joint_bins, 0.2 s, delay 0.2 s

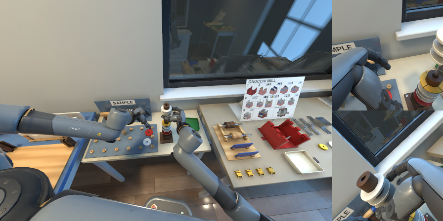R joints 6 18 -49 116 -27 -47 129, 526 62 262, 44 84 -33, 86 -50 -13, 32, tips 15 13 123, 26 77 125, 6 45 63, -14 43 56. L joints 73 88 -111 134 6 -39 143, 502 172 208, 13 -48 -87, -93 -37 7, 49, tips 17 -1 123, 28 -91 125, 6 -44 75, -13 -40 67. Torso joints 729. Head 8 47. Camera 129 12 715, 67 10 -73, 15 -99 0

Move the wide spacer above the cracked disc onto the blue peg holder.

133 131 131 139 138 117 122 43 128 128 128 128 128 128 128 128 128 128 128 128 128 128 128 128 128 128 128 132 128 128 128 128 128 128 128 128 128 128 128 128 128 128 128
